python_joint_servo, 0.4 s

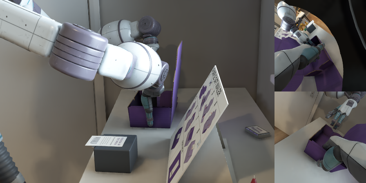R joints 85 25 -100 93 87 -39 -28, 587 125 30, 0 0 -100, -2 100 0, 5, tips 22 47 152, 30 73 154, 6 71 153. L joints 31 48 -11 103 77 -93 -75, 577 384 109, 13 15 -98, 7 98 16, 0, tips 83 -118 98, 33 -101 130, 7 -106 137. Torso joints 533. Base. Camera 671 -1273 543, -9 96 -27, 100 8 -4
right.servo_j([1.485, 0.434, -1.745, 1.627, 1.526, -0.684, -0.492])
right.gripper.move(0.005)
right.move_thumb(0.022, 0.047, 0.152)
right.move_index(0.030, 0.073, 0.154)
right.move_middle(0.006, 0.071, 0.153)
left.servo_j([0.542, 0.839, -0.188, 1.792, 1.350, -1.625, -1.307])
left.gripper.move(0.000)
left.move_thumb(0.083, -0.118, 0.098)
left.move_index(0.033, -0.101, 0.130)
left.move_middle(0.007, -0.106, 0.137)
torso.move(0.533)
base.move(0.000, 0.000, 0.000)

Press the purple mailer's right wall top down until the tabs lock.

right.gripper.move(0.000)
right.move_thumb(0.023, 0.055, 0.150)
right.move_index(0.030, 0.067, 0.152)
right.move_middle(0.006, 0.069, 0.152)
left.servo_j([0.526, 0.771, -0.248, 1.950, 1.289, -1.616, -1.207])
